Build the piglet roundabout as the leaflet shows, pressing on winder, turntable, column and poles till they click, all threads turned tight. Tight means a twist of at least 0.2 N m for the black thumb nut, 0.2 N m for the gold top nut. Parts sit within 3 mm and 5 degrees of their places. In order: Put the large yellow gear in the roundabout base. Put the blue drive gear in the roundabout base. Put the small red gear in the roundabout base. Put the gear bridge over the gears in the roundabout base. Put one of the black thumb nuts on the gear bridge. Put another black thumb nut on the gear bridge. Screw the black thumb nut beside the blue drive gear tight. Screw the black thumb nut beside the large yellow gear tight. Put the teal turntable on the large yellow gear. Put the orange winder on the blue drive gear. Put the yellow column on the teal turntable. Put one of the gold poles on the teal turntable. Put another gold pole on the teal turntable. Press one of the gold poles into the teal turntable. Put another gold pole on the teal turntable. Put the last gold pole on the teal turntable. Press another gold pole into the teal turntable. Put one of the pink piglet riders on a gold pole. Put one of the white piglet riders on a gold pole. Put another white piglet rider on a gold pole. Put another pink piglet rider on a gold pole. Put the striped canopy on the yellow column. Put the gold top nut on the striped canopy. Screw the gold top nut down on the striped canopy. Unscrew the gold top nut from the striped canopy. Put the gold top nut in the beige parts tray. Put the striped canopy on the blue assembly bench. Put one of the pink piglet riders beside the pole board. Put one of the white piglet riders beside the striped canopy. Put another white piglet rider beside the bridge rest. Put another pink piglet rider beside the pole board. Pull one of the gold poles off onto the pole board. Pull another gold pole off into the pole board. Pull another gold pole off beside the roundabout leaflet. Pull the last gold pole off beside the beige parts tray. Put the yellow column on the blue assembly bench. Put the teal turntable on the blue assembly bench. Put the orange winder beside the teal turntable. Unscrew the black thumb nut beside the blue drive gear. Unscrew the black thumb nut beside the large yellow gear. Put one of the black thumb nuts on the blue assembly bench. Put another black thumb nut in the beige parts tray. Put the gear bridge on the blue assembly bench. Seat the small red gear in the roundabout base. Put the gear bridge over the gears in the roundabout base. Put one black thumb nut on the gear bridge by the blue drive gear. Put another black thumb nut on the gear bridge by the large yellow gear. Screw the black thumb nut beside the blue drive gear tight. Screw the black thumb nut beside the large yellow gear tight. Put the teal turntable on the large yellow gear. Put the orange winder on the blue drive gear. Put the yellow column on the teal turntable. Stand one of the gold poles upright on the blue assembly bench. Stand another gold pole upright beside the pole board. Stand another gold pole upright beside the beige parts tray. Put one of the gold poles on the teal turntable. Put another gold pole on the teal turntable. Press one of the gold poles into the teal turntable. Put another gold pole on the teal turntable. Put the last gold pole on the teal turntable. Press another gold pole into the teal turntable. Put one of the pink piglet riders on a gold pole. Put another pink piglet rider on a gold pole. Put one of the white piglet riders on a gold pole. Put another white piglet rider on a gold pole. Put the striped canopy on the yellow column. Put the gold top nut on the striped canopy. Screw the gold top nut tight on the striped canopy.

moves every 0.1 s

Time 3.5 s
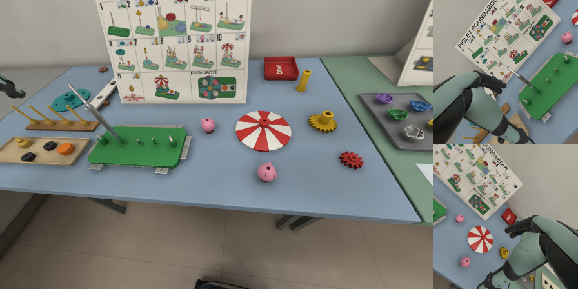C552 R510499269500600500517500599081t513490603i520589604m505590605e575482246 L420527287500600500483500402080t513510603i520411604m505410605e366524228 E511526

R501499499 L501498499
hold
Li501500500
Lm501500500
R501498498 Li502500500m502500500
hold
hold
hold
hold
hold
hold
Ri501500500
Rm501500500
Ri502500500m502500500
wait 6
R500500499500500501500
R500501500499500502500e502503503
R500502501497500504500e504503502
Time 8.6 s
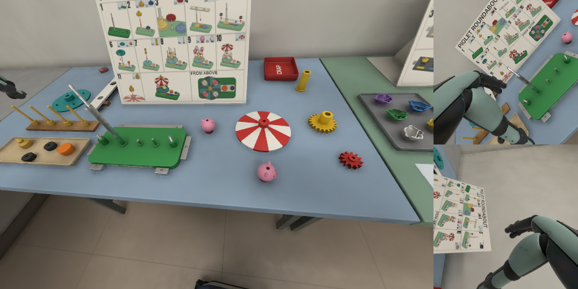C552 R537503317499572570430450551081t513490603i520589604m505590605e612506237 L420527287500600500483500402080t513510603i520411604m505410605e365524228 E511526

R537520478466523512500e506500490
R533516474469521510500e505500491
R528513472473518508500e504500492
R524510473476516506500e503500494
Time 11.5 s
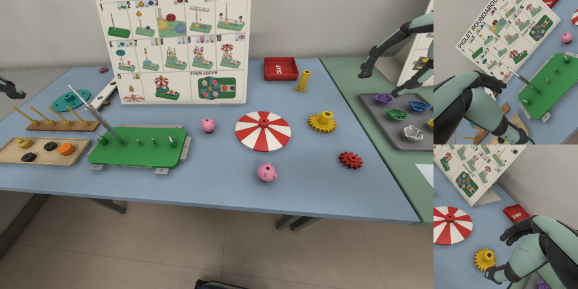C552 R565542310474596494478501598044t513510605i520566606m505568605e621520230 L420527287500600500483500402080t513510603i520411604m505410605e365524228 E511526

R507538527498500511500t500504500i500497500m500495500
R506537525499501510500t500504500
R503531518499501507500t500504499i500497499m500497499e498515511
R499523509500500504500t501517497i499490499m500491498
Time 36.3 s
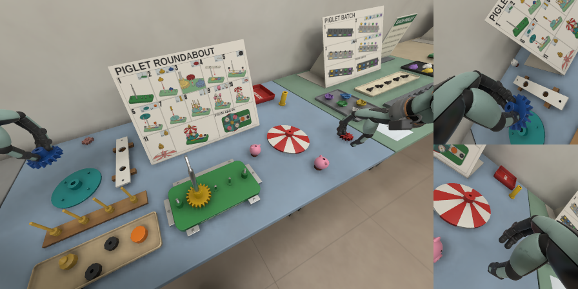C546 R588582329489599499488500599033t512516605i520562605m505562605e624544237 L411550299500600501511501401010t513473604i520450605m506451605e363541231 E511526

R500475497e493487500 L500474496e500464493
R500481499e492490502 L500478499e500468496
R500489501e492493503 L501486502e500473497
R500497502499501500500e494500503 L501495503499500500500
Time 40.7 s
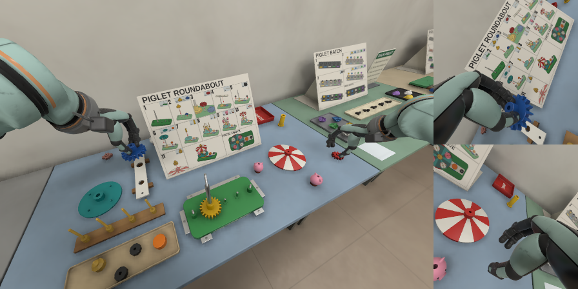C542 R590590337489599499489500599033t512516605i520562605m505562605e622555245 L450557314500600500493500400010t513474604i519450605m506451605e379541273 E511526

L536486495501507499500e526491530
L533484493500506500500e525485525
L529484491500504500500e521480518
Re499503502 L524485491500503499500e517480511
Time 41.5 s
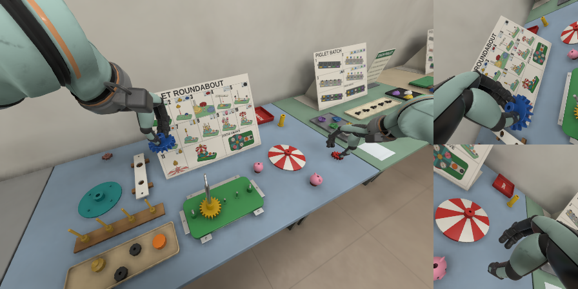C542 R590590337489599499489500599033t512516605i520562605m505562605e622555245 L469547309500600500484500401010t513474604i519450605m506451605e393525285 E511526

L504493497e502492499
L502495498
hold
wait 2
Lt500491498m499503499
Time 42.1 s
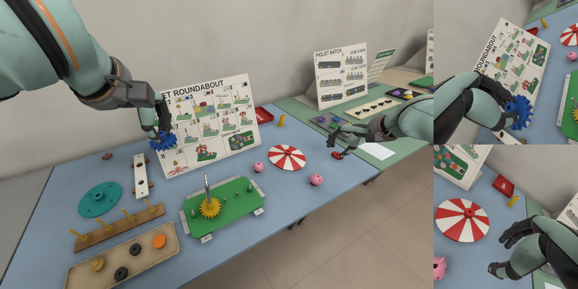C542 R590589337489599499489500599033t512516605i520562605m505562605e622555245 L470545309500600500484500401010t513474604i519450605m506451605e394522284 E511526

hold
L498499499
hold
hold
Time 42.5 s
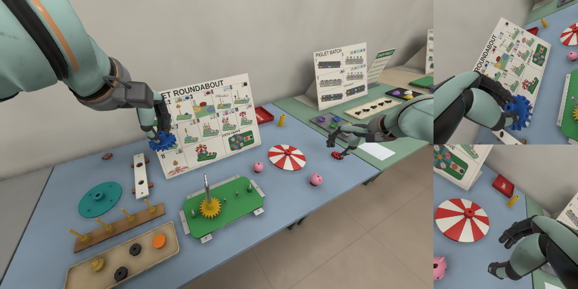C542 R590589337489599499489500599033t512516605i520562605m505562605e622555245 L470546309500600500484500401010t512473604i519450605m505451605e394522284 E511526

hold
L513507500501501500500
L527515502501502500500
L536521504500503500500
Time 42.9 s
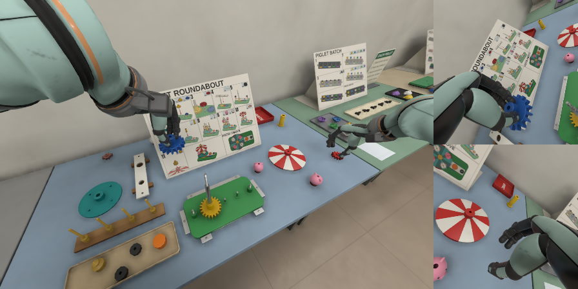C542 R590589338489599499489500599033t512516605i520562605m505562605e622555245 L476549309500600500482500402010t512473604i519450605m505451605e399523289 E511526

L541525504500503500500
L542527503500503500500
L540528503501503499500e538522524
L536533502501504499500e534530521
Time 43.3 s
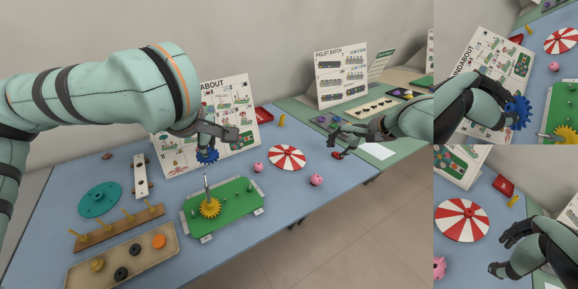C542 R590589337489599499489500599033t512516605i520562605m505562605e622555245 L493561311499600500478500402010t512473604i519450605m505451605e415529299 E511526

L531538502501504499500e529535517
L525542502501503499500
L519545501500503499500
L515547500500504499500
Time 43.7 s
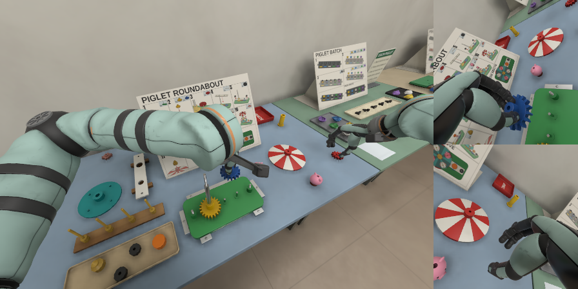C542 R590590337489599499489500599033t512516605i520562605m505562605e622555245 L505580313499600500473500404010t512473604i519450605m505451605e426543305 E511526

L512547500501504499500
L508539500
L504529500e503531498
L501516499500501500500
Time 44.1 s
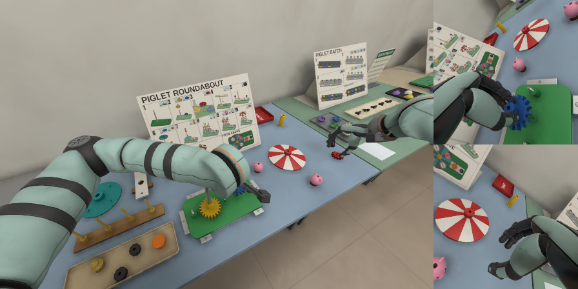C542 R590589337489599499489500599033t512516605i520562605m505562605e622555245 L510598313500600501470501405010t512473604i519450605m505451605e429558305 E511526

hold
hold
Lt501491497i500506498m501502499
L499499499500500499500
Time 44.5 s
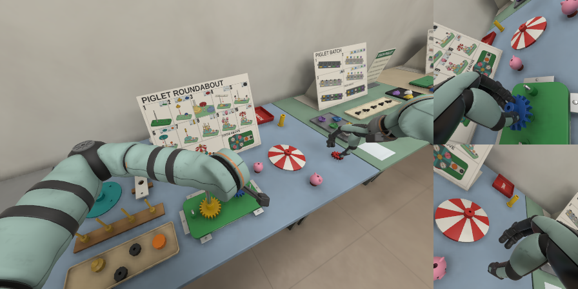C542 R590589337489599499489500599033t512516605i520562605m505562605e622555245 L510599313499600501469500405010t512473604i520450605m505451605e429559305 E511526

L498501498500501498500
L498504498499503497500
L498505498
L499504499
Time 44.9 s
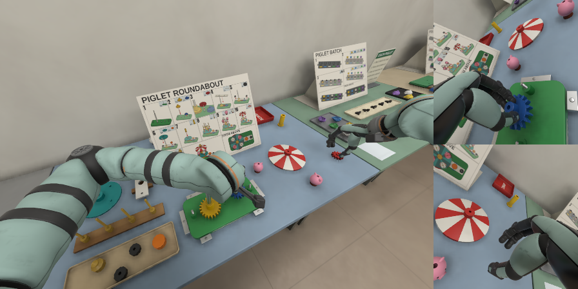C542 R590590337489599499489500599033t512516605i520562605m505562605e622555245 L510601313502600500466500406010t512473604i521450605m506450605e427562304 E511526

L499503499
L499503499
hold
L500499499
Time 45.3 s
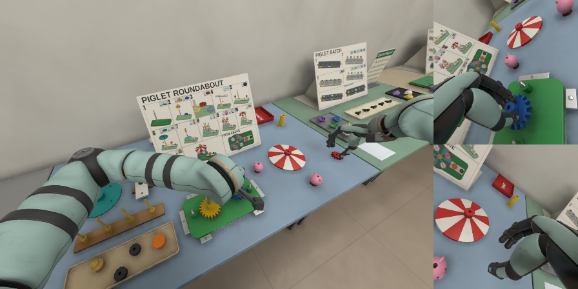C542 R590590337489599499489500599033t512516605i520562605m505562605e622555245 L510603313502600499466500406010t512473604i521450605m506450605e427564304 E511526

hold
hold
L499504499500498500500
L499509499500495500500
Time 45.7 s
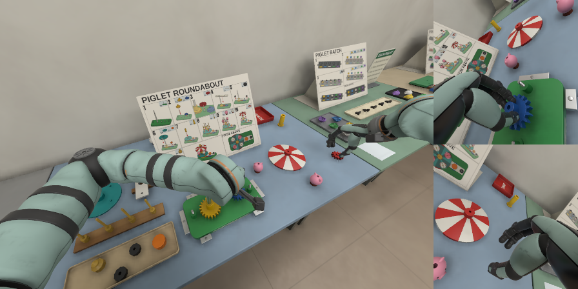C542 R590589337489599499489500599033t512516605i520562605m505562605e622555245 L510604313502600500468500405010t512473604i521450605m506450605e427564304 E511526

L499510498
L499507499
L499503499
hold
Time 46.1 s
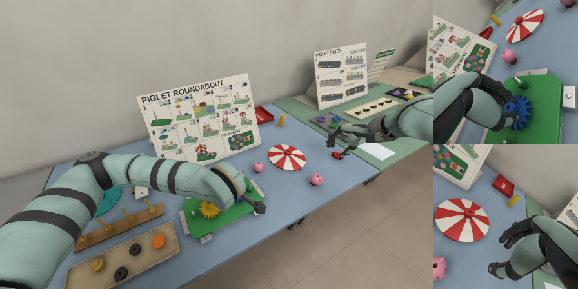C542 R590590337489599499489500599033t512516605i520562605m505562605e622555245 L510607313502600500471500404010t512473604i521451605m506450605e428566304 E511526

Lt502491498i498506498
hold
R501499500t500497500i500503500m500503500 Lt502493498i499505498
R510504507500504498500t500491500i500508500m500508500 Lt501498500i500502500m500501500
R520510515500508497500i500508500m500508500 L499499499t500501500i501500500m500499500
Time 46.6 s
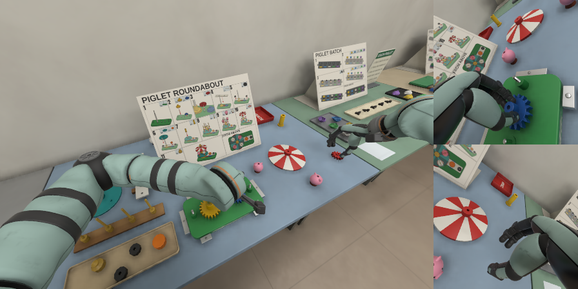C542 R593591339490599499492500600039t512514605i520565605m506565605e622555246 L510607313502600500471500404010t513473604i521450605m506450605e428566304 E511526

R527513521500511496500 L499498499t500501500i500499500m500498500
R531515524500513495500 L499496499t500502500i500498500m500498500
R533516525501514494500 L499486499t500502500i500497500m500497500
R532516523501513494500 L498474500t500506500i500493500m500493500
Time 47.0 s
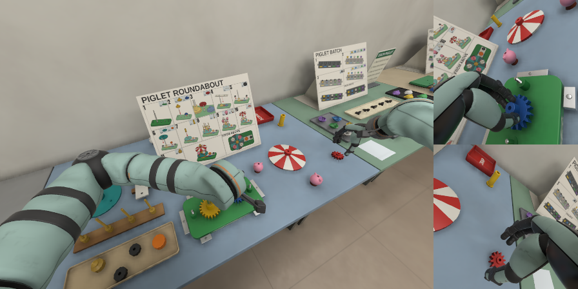C542 R606598349496600499510501599050t512508605i520571605m505571605e617558253 L510605312502600500471500404015t512475604i521448605m506448605e428564304 E511526

R523516516501509496500 L493465501500501500500t500506500i499493500m500493500
R513515509501506497500 L485463503500504500500t500504500i499494500
R505509504 L472470507500508500500
L461479511500511500500
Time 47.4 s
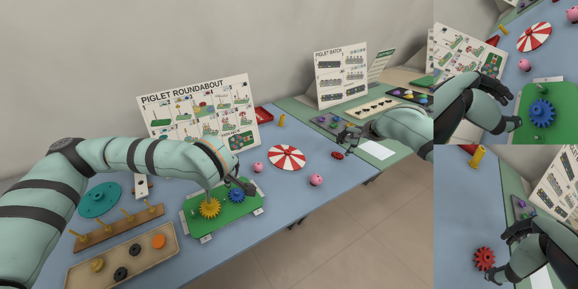C542 R613605355499600500519500598051t512508605i520571605m506571605e613561257 L503591315502600500464501407027t512481604i520441605m506441605e419556303 E511526

L455488513500512500500
L454495513500513500500
L453500514500513501500e452508470
L453504514500513501500
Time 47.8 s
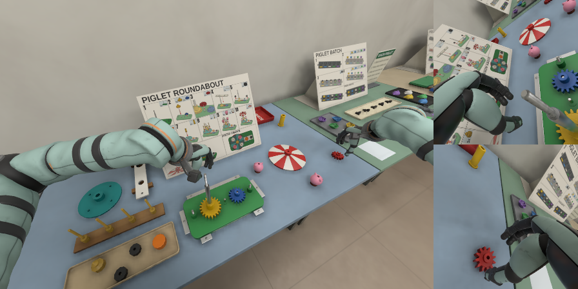C542 R614605355500600500520500598051t512508605i520571605m506571605e613561257 L483589321502600499447501415028t512481604i520440605m506441605e396557292 E511526

L454506514500513501500
L454506514500512501500
R500498498 L454505513500512501500
L455505513501513500500
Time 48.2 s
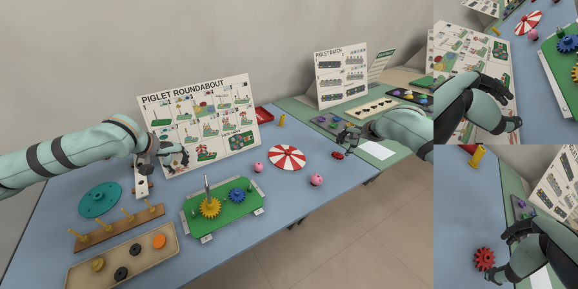C542 R614605355500600500520500598051t512508605i520571605m506571605e613561257 L463592328501600499432500427028t512481604i520440605m506441605e381554277 E511526

L458505512501512500500
L464504510500510501500
L479502506500506501500
hold
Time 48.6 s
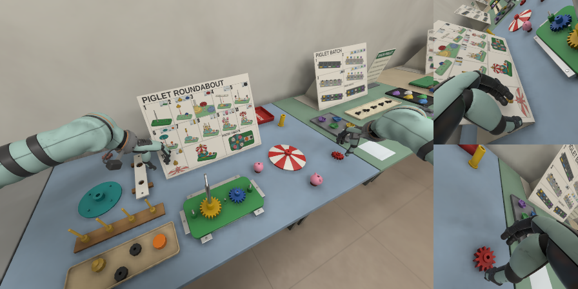C542 R614605355500600500520500598051t512508605i520571605m506571605e613561257 L449594332502600499422501437028t512481604i520440605m506441605e375552269 E511526

hold
hold
hold
hold
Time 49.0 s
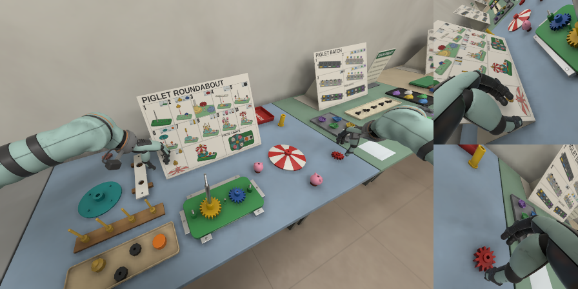C542 R614605355500600500520500598051t512508605i520571605m506571605e613561257 L448594332501600499422501437028t512481604i520440605m506441605e375552269 E511526

R499506499
R498513500
R499516500
R500516499
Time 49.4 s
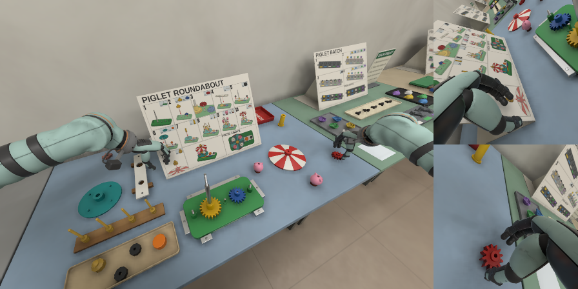C542 R613611355500600500520500598051t512508605i520571605m506571605e612564258 L448594332501600499422500437028t512481604i520440605m506441605e375552269 E511526

R500513498
R500508498
R500503498
hold
Rt501500500
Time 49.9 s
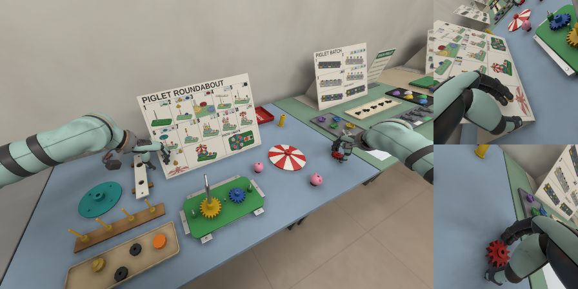C542 R614614355500600500520500598050t512508605i520571605m506571605e612566258 L448594333501600499422500437028t512481604i520440605m506441605e375552269 E511526

hold
Rt501503500i500497500m500498500
Rt501505500i500494500m500495500
hold
Rt500505500i500495500m500495500
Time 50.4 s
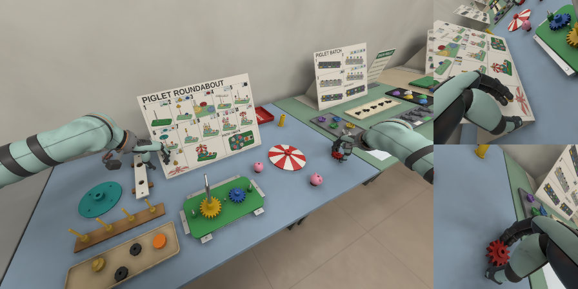C542 R614614355500600500520500598044t513510604i520565605m505567605e612566258 L448594333501600499422500437028t512481604i520440605m506441605e375552269 E511526

Rt500505500i500495500m500495500
hold
Rt500505500i500495500m500496500
Rt500505500i500496500m500496500
Ri500496500m500496500
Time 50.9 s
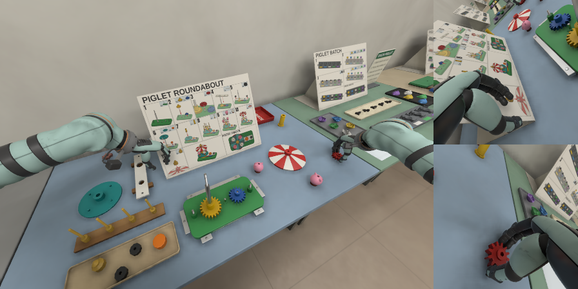C542 R614614355500600500520500598036t512512605i520560605m505561605e612566258 L448594333501600499422500437028t512481604i520440605m506441605e375552269 E511526

Rt500501500i500501500m500496500
Ri499500500m500501500
R500500499t501506500i499498500m500499500
Rt501510499i499495499m500498499
Rt501513498i500494499m500495499
R500498499
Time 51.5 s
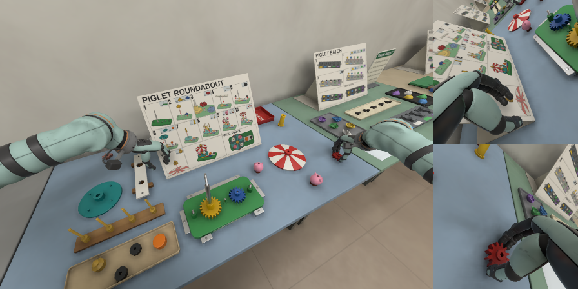C542 R614614355500600500520500598034t513513605i520559605m505559605e612566258 L448594333501600499422500437028t512481604i520440605m506441605e375552269 E511526

R499486499t501513498i500494499m500495499
R496473498i499493499
R482471491500498500500t501511498m500494498
R466477484500495500500e508488493
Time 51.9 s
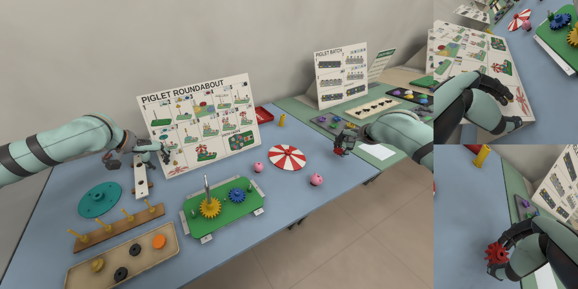C542 R610606353500600500518500598032t513514604i520559606m506559605e614562256 L448594332501600499422500437028t512481604i520440605m506441605e375552269 E511526

R456485480500493500500
R451491479499493500500
R449494479499493501500
R449494479499492501500
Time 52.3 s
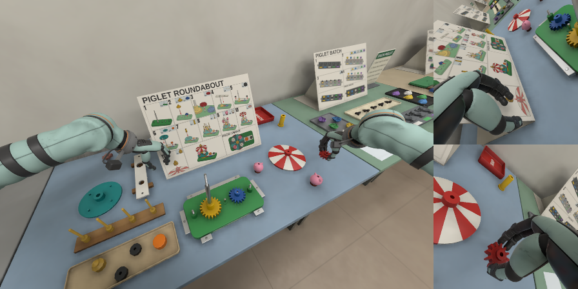C542 R589602345501600500508500600031t513515604i520558606m506558605e617560253 L448594333501600499422500438028t512481604i520440605m506441605e375552269 E511526

R450494478499492501500
R450493478500493501500
R449493478500493501500
R449494478499492500500
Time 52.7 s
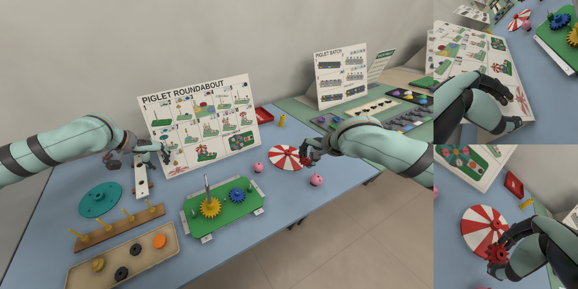C542 R567600336501600501497499600031t513515604i520558606m506558605e616559255 L448594333501600499422500437028t512481604i520440605m506441605e375552269 E511526

R449494478499492500500
R450494478500493501500
R450494478499493501500
R450493479499492501500
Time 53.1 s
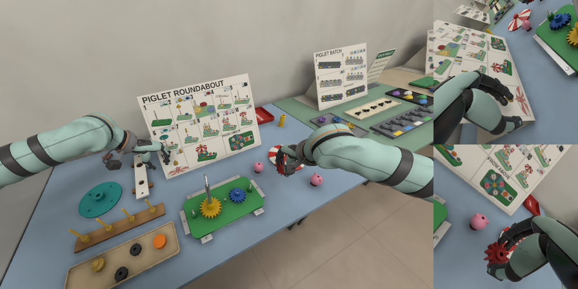C542 R545597327500600500486500599031t513515604i520558606m506558605e610560261 L448594333501600499422500437028t512481604i520440605m506441605e375552269 E511526

R450495479500492500500
R450496478500493500500
R451499478500493501500
R451503478500493501500
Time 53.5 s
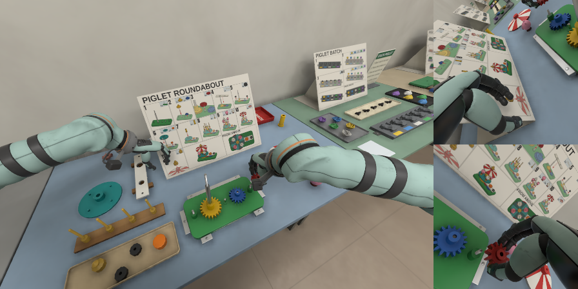C542 R523597318500600500475500597031t513515604i520558606m506558605e599560271 L449594333501600499422500437028t512481604i520440605m506441605e376552269 E511526

R452507478500493500500
R454509480500493500500
R465512484499494501500
R478513489500496501500
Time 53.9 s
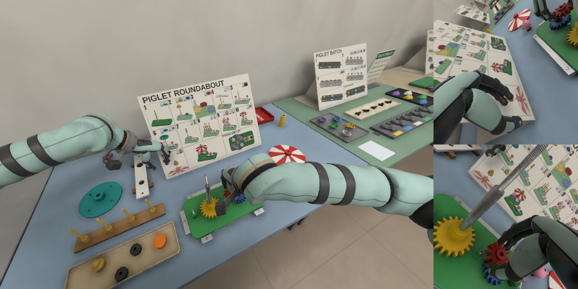C542 R503601310501600500466500594032t513514604i520559606m506558605e586563278 L449594333501600499422500437028t512481604i520440605m506441605e376552269 E511526

R490509494
hold
hold
hold
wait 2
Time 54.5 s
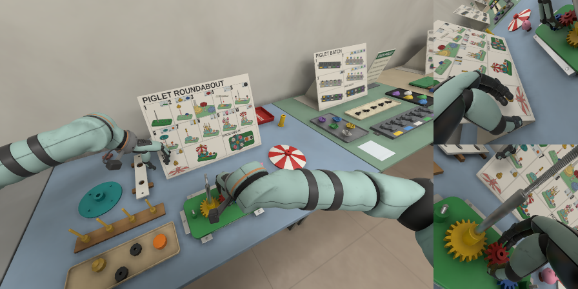C542 R501604309500600500464500593032t513514604i520559606m506558605e583565278 L449594333501600499422500437028t512481604i520440605m506441605e376552269 E511526

R502499499
hold
hold
R501498499
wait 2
